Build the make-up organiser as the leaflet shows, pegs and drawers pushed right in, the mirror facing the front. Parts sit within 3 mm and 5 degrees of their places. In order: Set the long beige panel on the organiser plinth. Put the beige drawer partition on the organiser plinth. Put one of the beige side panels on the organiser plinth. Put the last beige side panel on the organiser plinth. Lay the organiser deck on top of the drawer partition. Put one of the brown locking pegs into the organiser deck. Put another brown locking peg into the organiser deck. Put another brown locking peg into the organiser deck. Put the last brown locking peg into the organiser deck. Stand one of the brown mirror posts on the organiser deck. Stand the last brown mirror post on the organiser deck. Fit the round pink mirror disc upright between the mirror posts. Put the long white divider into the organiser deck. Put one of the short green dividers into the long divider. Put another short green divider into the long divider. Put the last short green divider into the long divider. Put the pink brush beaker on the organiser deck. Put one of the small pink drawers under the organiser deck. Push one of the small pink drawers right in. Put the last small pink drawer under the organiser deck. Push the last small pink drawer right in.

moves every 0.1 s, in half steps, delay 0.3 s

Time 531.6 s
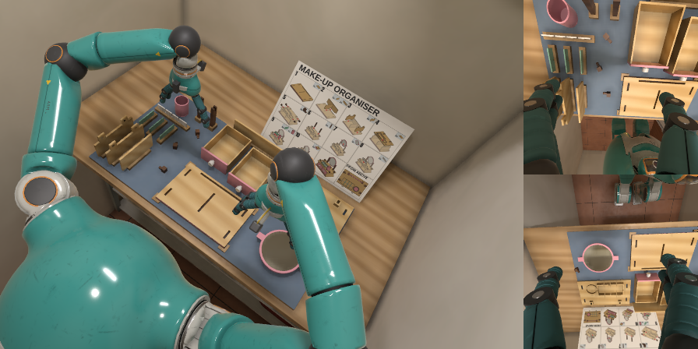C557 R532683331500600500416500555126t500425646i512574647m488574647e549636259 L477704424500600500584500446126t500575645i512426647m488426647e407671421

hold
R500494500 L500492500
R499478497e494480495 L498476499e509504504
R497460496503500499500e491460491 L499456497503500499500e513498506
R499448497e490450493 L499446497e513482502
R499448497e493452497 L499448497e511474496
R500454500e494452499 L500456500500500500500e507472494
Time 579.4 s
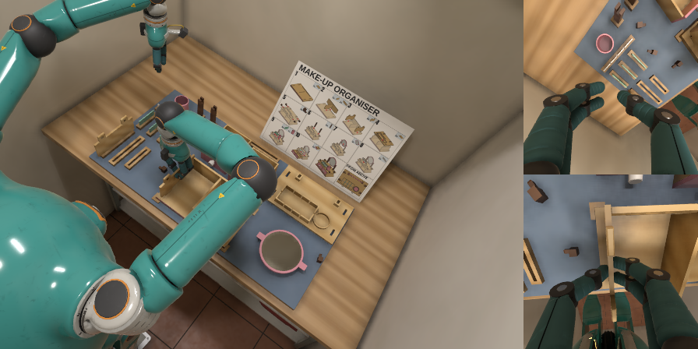C557 R476735393505600497583494444000t500492644i512508646m488508646e521655342 L454698460499600500509500400016t500517645i512484646m488484646e390659427

R498504499
hold
hold
hold
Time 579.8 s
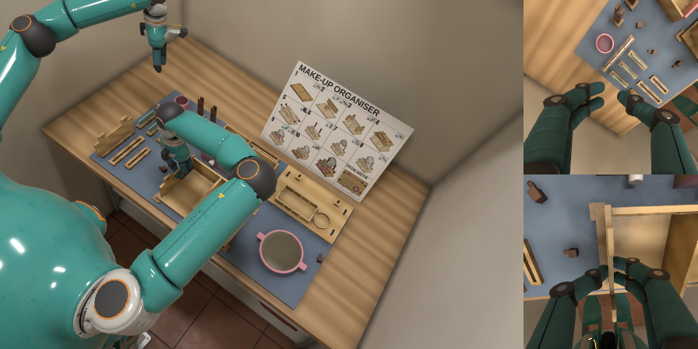C557 R476735393505600497583494444000t500492644i512508646m488508646e521656342 L454698460499600500509500400016t500517645i512484646m488484646e390659427

R500506500 L494478490
R500510500t500521489i500482491m500482491 L487452481e486466493
R500508500t500507497i500494498m500494498 L482430472e479446488
Rt500499500i500501500m500501500e499500502 L478422467e477440483
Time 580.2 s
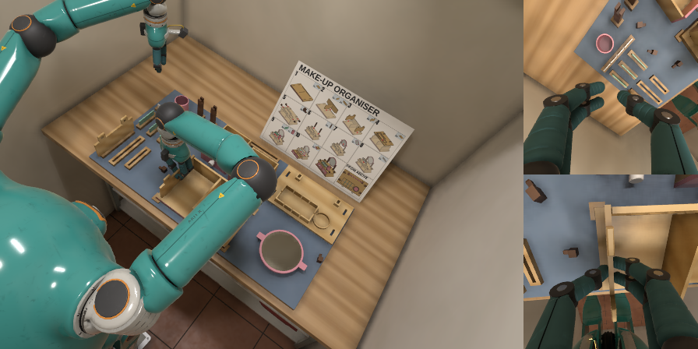C557 R476735393505600497583494444000t500492644i512508646m488508646e521656342 L454698460499600500509500400016t500517645i512484646m488484646e390659427

Rt500498500i500502500m500502500 L481432471e483446481
Rt500497500i500503500m500503500 L486450478e488458483
Rt500496500i500504500m500504500 L494474488
R500496500t500494500i500505500m500505500 L497490496
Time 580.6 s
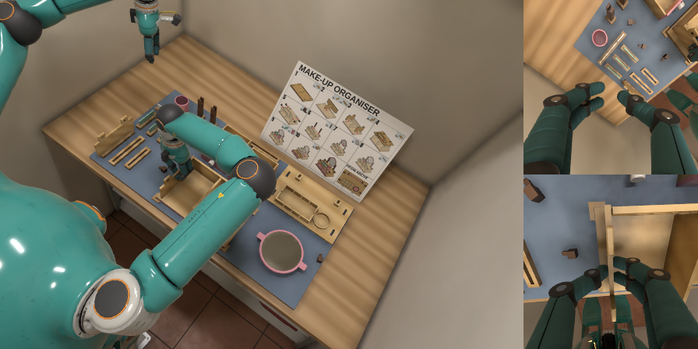C557 R476737393505600497583494444002t500490645i512510647m488509647e521656342 L450683454499600500509500400016t500517645i512484646m488484646e386649425

R497476501t500496500
R490448506m500503500
R466442521 L500500500
R437452539t500498500i500502500m500502500
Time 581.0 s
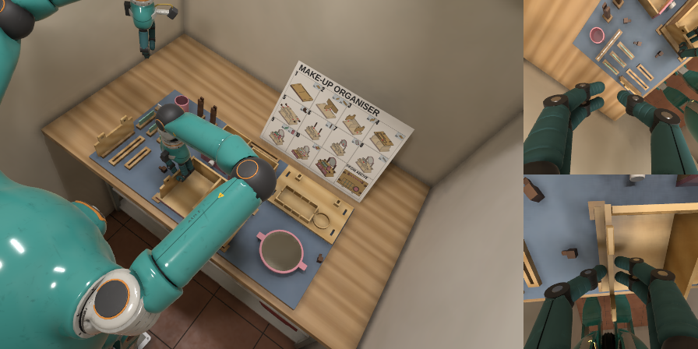C557 R476736393505600496583494444012t500485645i512514647m488514646e521656342 L449678452499600500509500400016t500517645i512484646m488484646e385644422

R415474553
R406496559
R404508559e406516559
R404508559e404514548
